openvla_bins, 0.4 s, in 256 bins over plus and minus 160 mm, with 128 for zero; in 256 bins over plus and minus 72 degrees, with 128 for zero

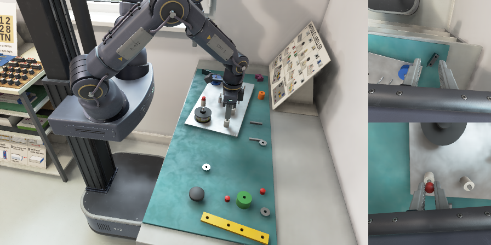R 171 -33 997, 1 75 66, 20 -65 74, 15. L 54 -390 1248, 0 76 66, 16 -65 75, 32. Base. Camera 714, 0 -75 -66

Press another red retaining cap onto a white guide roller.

128 129 128 128 128 128 0 128 128 128 128 128 128 74 128 128 128
